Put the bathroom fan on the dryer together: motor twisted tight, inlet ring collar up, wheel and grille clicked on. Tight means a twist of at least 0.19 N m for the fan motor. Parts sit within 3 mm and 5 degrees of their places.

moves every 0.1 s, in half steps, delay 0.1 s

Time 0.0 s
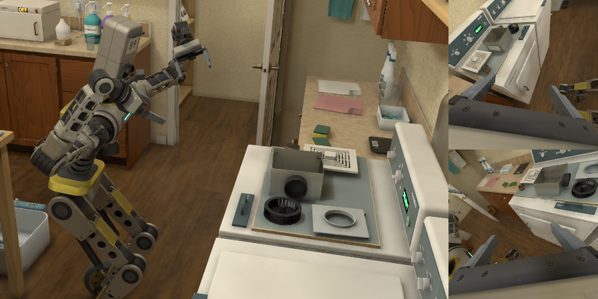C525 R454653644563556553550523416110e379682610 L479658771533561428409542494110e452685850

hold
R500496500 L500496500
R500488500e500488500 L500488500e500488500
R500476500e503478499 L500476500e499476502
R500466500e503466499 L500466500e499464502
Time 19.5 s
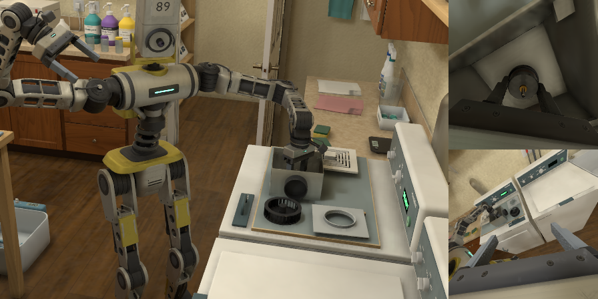C525 R415608596582556490473523407110e340637628 L572717663500600500415500448056e564664735

L502502501500574500500
L502502501500554500500
L502502501500536500500
L502502501500522500500
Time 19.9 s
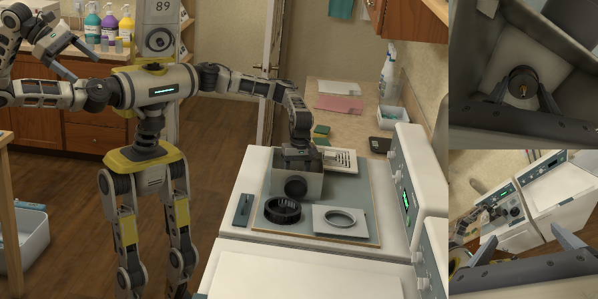C525 R415608596582556490472523407110e340637628 L572717663500600500401500488056e564663735

L502502501500512500500
hold
hold
L500504500500506500520
hold
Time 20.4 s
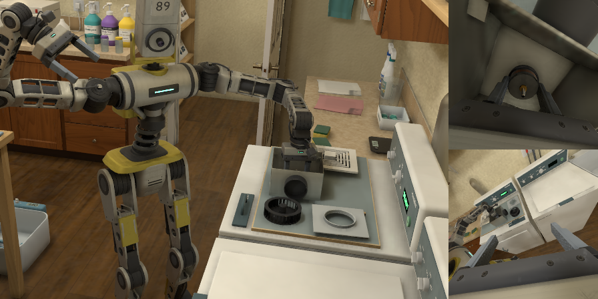C525 R415608596582556490473523407110e340637628 L572717663500600500400500490056e564663735

hold
hold
hold
hold
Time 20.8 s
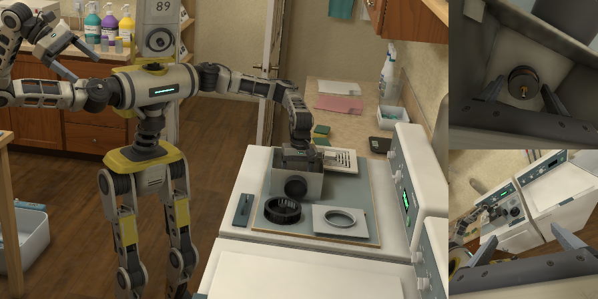C525 R415608596582556490473523407110e340637628 L572718663500600500400500493076e564663735

hold
L500486500
L500470500500498500497
L498444495496494498500
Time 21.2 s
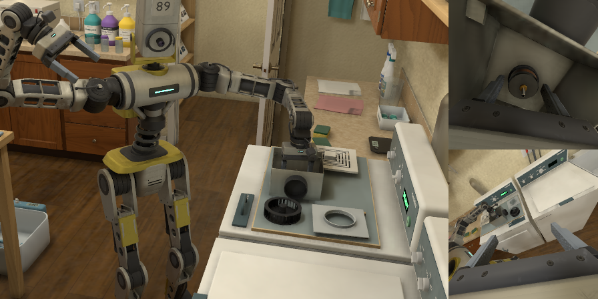C525 R415608596582556490472523407110e340637628 L572715663500600500400500493073e565662735

L496426486492488498495
L492416473487480495500
L488420459484474492495
L482436445482470491500
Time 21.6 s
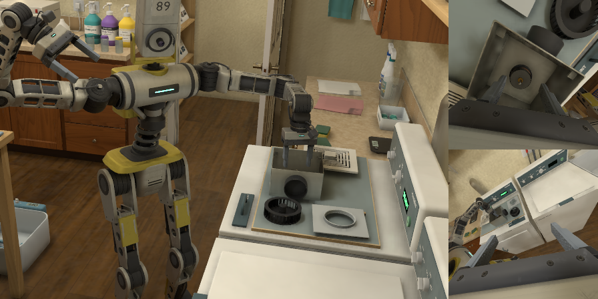C525 R415608596582556490472523407110e340637628 L570698658505600492402503479063e565657733

L478454431481468490495
L474476421481468490500
L469490413481470490496
L468500411481470490500e489498435
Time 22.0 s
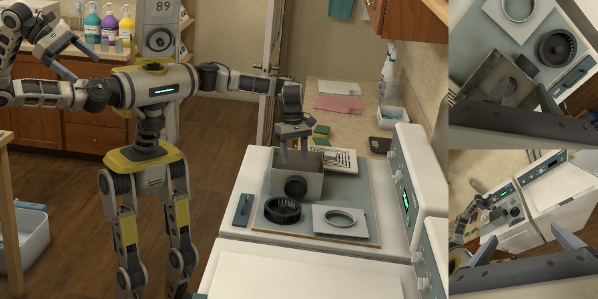C525 R415608596582556490472523407110e340637628 L565692642515597480410505457054e564656722

L470504412480470491497
L472516417480468491500
L474530425481468490500
L477544436481470490500
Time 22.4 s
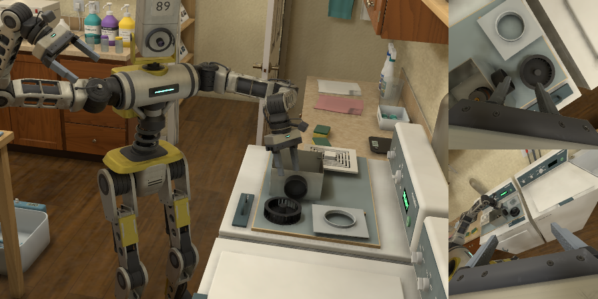C525 R415608596582556490472523407110e340637628 L559695624528592472423504436051e561658708

L484550449481472490500
L489544465485480494500
L493530478490488497500
L498516492496494498500
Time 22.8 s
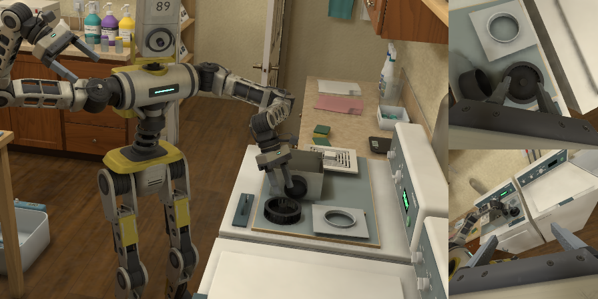C525 R415608596582556490472523407110e340637628 L556704616537587467434500425051e557663702

hold
hold
L504508497
L506518494
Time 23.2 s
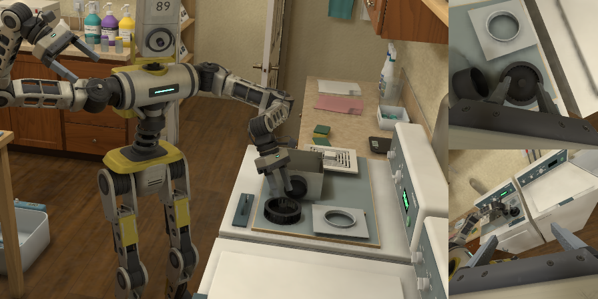C525 R415608596582556490472523407110e340637628 L557705615538587467434500424051e557664702

L506536494
L506548494
L503550495
L501542498
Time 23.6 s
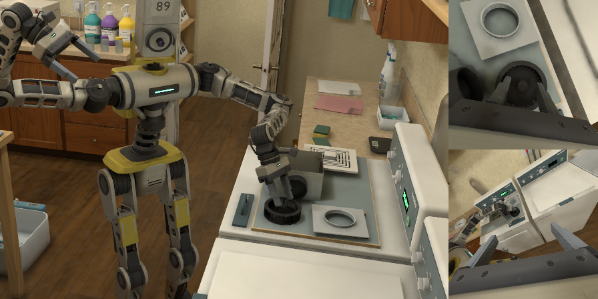C525 R415608596582556490473523407110e340637628 L558714614538587468434500425051e556668701

L500532500
L500522500
L500512500
hold
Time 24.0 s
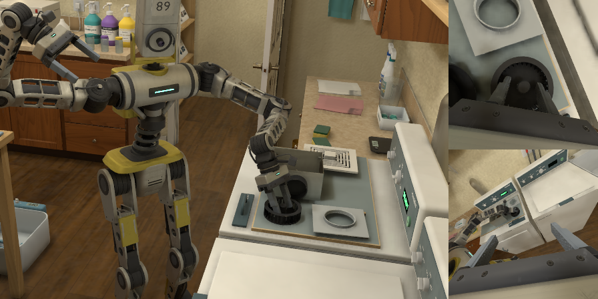C525 R415608596582556490472523407110e340637628 L558719614538587467434500425051e555670701

hold
L500498500500500500461
hold
hold
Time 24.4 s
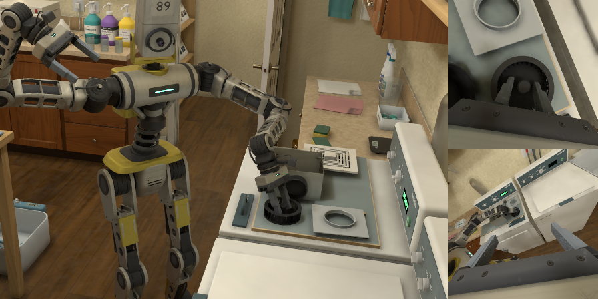C525 R415608596582556490472523407110e340637628 L558719614538587467434500425023e555670701

L500500500
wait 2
L500488500
L500472500
L500446500
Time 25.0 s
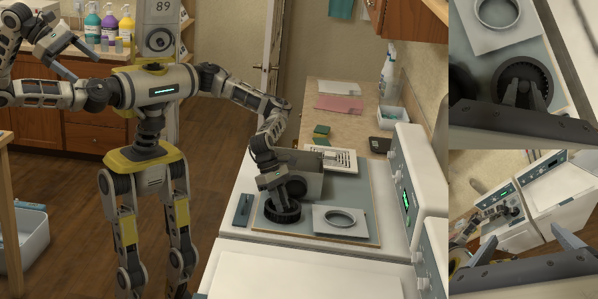C525 R415608596582556490472523407110e340637628 L558716614538587467434500425023e556669701

L500424500
L501406503
L502402508
L508414523
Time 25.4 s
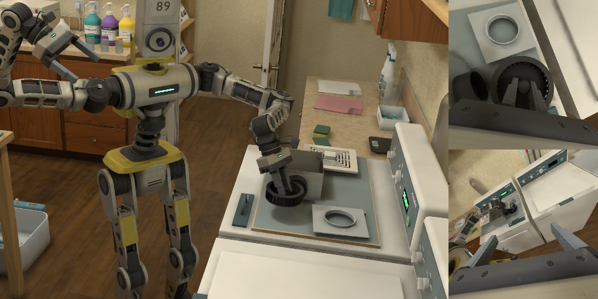C525 R415608596582556490472523407110e340637628 L558698614538587467434500425023e557661701

L514434542
L522462566
L527482585
L532496597
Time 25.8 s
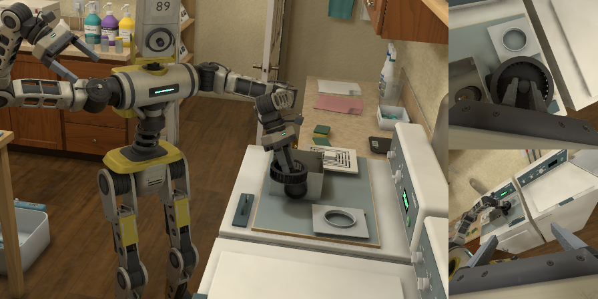C525 R415608596582556490473523407110e340637628 L562688627538587467434500425023e562657713

L533500599
L531504600e514492605
L532504598
L530502593
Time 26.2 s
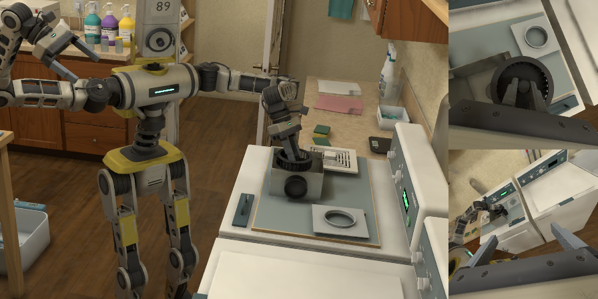C525 R415608596582556490473523407110e340637628 L569689649538587467434500425023e565656735

L527504582
L518502560
L511502535
L503500515
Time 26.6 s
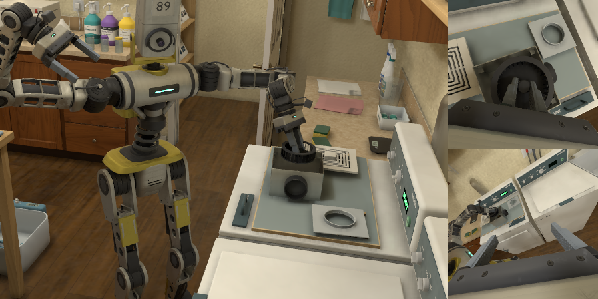C525 R415608596582556490473523407110e340637628 L573689662538587467434500425023e563655750

L503500504
hold
hold
L500510500
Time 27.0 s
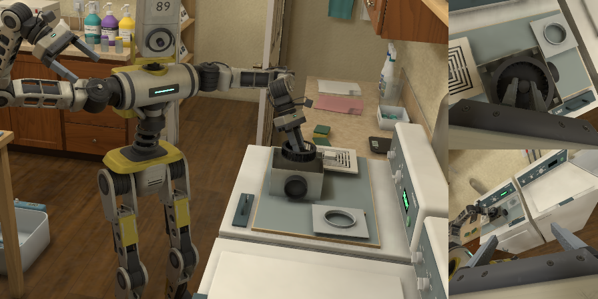C525 R415608596582556490473523407110e340637628 L573689663537587467434500425023e563655751

L500522500
L501540498
L501552498
L500548500
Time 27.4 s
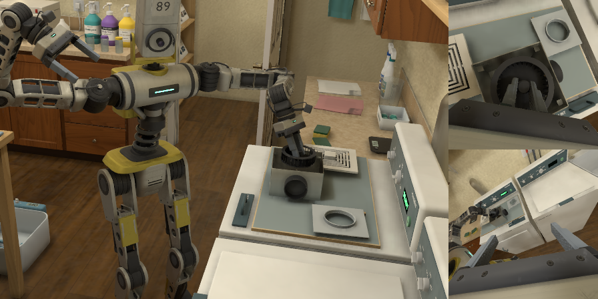C525 R415608596582556490472523407110e340637628 L573697662537587467434500425023e563657751

L500534500
L500526500
L500524500
L500524500
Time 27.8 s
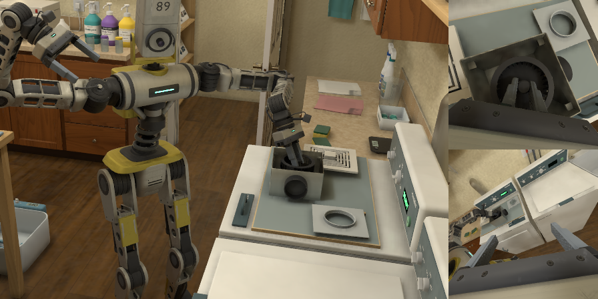C525 R415608596582556490472523407110e340637628 L573704662538587467434500425023e563659752

L500524500
L502528501
L500516500
L500508500
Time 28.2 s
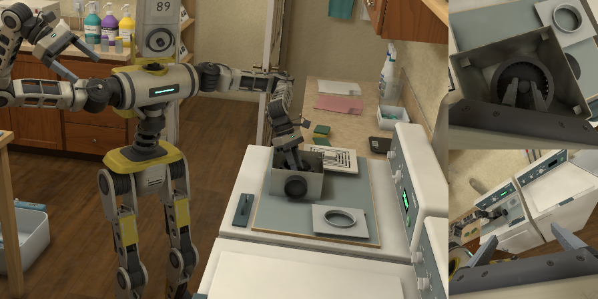C525 R415608596582556490473523407110e340637628 L573708662538587467434500425023e562660752

hold
hold
L500512500502500501500
L500520500503500504500
L499530502504500505500
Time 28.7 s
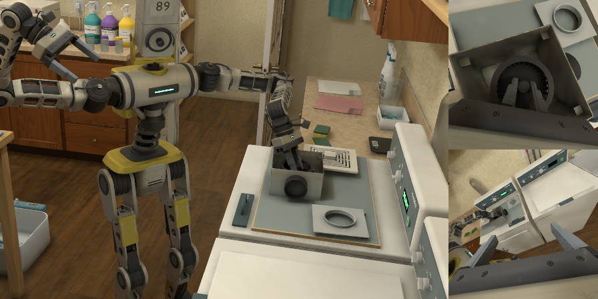C525 R415608596582556490473523407110e340637628 L573708662538587467434500424023e562661752

L499540502506500506500
L499544502507500508500
L499550502
hold
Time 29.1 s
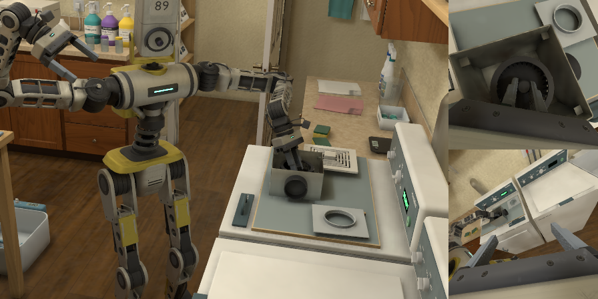C525 R414608597582556490473523407110e340637628 L573708662538587467435500424023e562661752

L499546502
L499536502506500506500
L500524500504500505500
L500510500503500504500
L500500500502500501500
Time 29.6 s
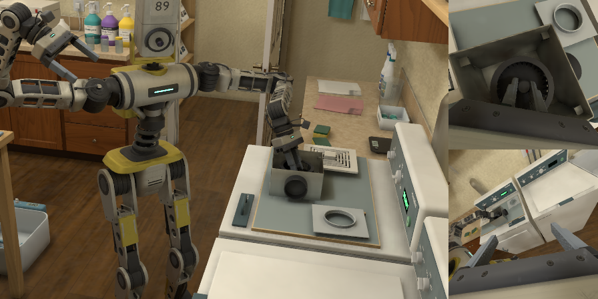C525 R415608596582556490473523407110e340637628 L573708662538587467435500424023e562661752

L500496500
L500494500
L500494500500500500500
hold
hold
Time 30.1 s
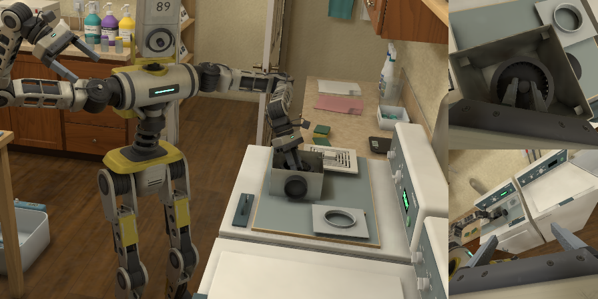C525 R415608596582556490472523407110e340637628 L573708662538587467435500424023e562661752

L500494500500500500521
hold
L499500502
hold
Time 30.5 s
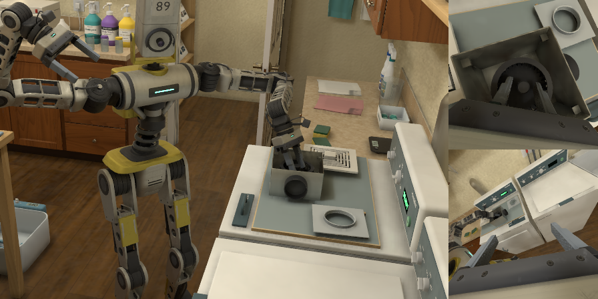C525 R415608596582556490472523407110e340637628 L573707662538586467435500424044e562660752

hold
hold
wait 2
L500490500
L501476498500500500503
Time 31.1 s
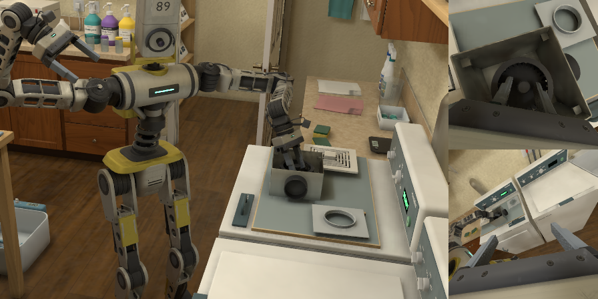C525 R415608596582556490473523407110e340637628 L573707662538587467435500424044e562660752

L502458492500498500500e505484491
L508450481499496497511
L517452459497492496500
L527460437496490495514
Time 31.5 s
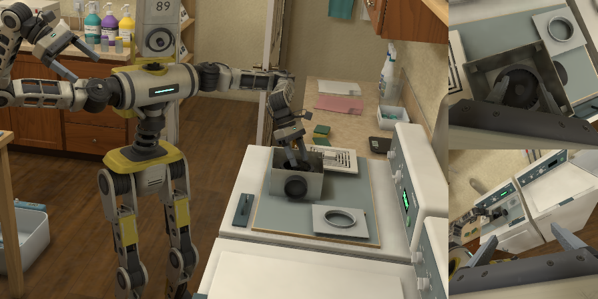C525 R415608596582556490472523407110e340637628 L575697658540586468437500422058e564658747

L535464421497486494500
L539468414496484491515
L537476409496484491500
L540488408496484491511
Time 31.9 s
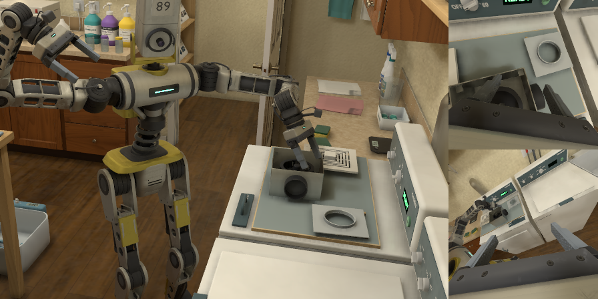C525 R415608596582556490472523407110e340637628 L583690640548583470446501416087e565658727

L540502408494484490500
L539516410494484490506e478500414
L537534413494484490500
L537546418494484490505
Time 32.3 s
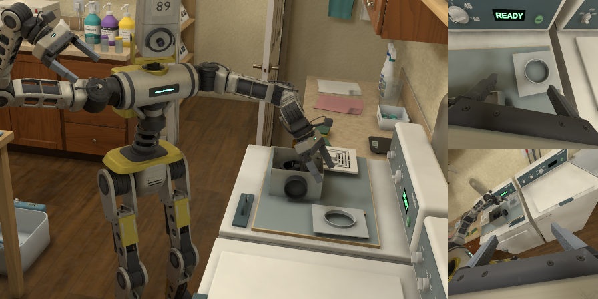C525 R415608596582556490472523407110e340637628 L591693621556579474457501410104e560659707

L532552427493486492500
L528546438495488493500
L521534457497492494500
L512520473497496496500
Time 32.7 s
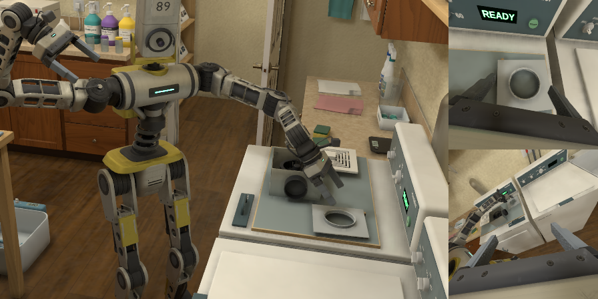C525 R415608596582556490472523407110e340637628 L597702608562575477465501406109e552662692

L507510488
hold
L500502500
hold
L500502500
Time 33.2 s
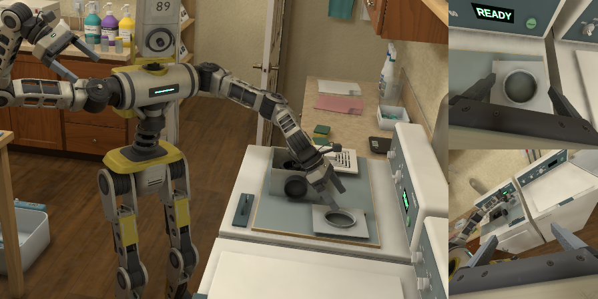C525 R415608596582556490472523407110e340637628 L598703607563575477465500406109e550662690

L505508498
L509518496
L513534493
L515546492499498497500
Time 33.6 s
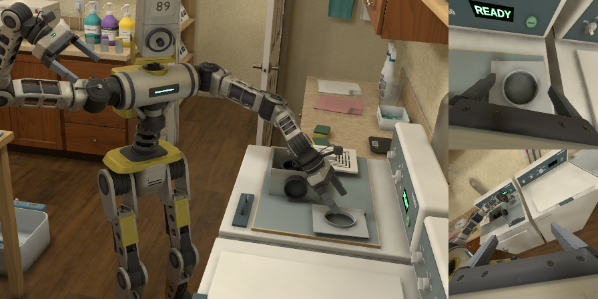C525 R415608596582556490472523407110e340637628 L600707606562575477465500406109e549664689

L512546495
L504540497500500500500
L500532500
L500522500
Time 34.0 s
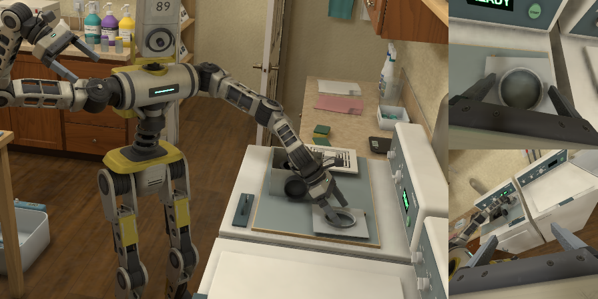C525 R415608596582556490472523407110e340637628 L601716605563574477466500406109e546667686

L500512500
hold
hold
L500500500500500500484
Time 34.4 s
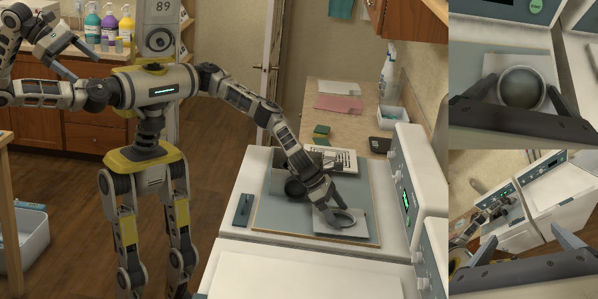C525 R415608596582556490472523407110e340637628 L601718605563574477466500406109e546668686

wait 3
L500500500500500500495
hold
hold
L500488500
L500472500
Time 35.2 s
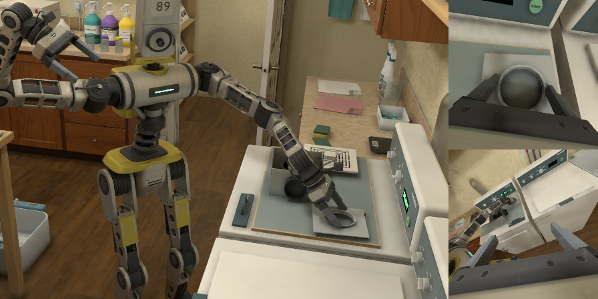C525 R415608596582556490472523407110e340637628 L601717605563574477466500406097e546668686

L502446501
L499424502
L498408504
L495406509
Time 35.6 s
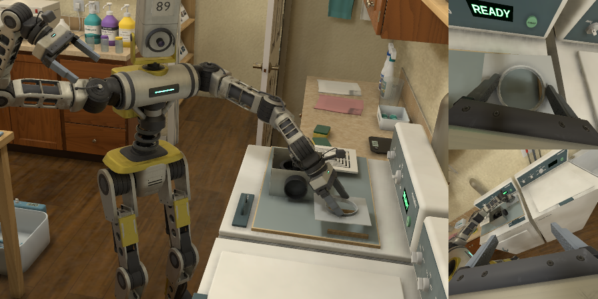C525 R415608596582556490473523407110e340637628 L601702605563574477466500406097e549661688

L488424527
L479448548
L470474570
L462490584
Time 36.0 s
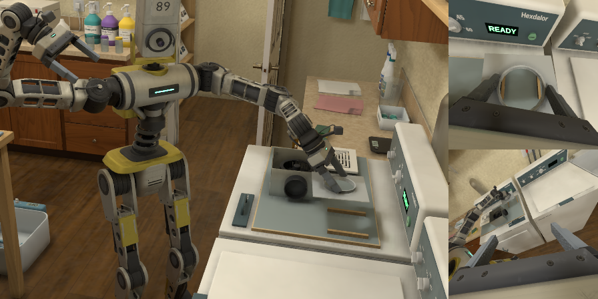C525 R415608596582556490473523407110e340637628 L597690615563574477466500406097e556657699

L456502595
L456504596
L456504596
L456506596
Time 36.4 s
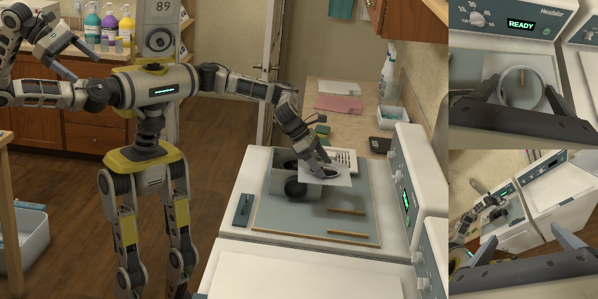C525 R415608596582556490473523407110e340637628 L587690635563574477466500406097e563659718

L454506595
L454506595
L459504589
L465506579502502501500
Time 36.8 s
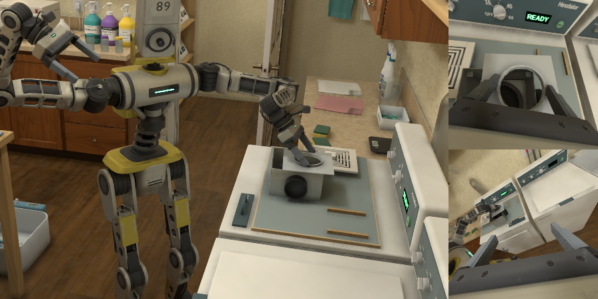C525 R415608596582556490473523407110e340637628 L578690654563574477466500406097e565660735

L473506556e499490549
L481504535
L492502516
hold
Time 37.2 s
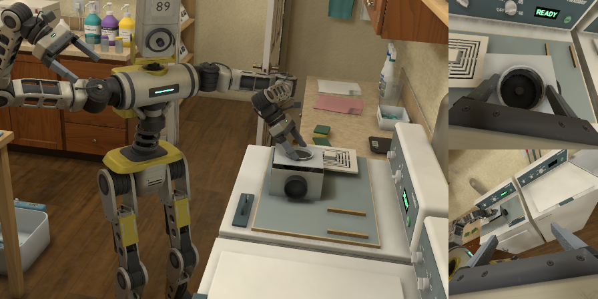C525 R415608596582556490473523407110e340637628 L573691663563574477465500406097e564658743

L500500500
hold
L500500500
L501506498
L501514498499498502500
L500520500
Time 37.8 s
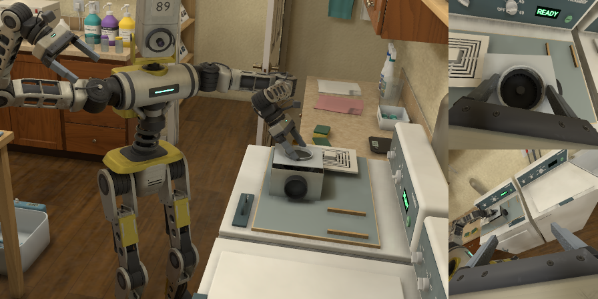C525 R415608596582556490472523407110e340637628 L574692663563574477465500406097e564659743

L500522500500500500500
L500522500
L500522500
L500520500
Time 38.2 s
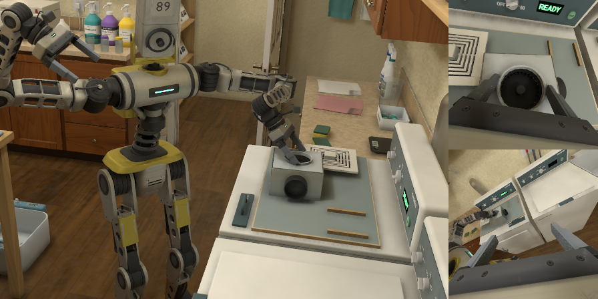C525 R415608596582556490472523407110e340637628 L574697663563574477465500406097e564660743

L500514500
L500506500
hold
hold
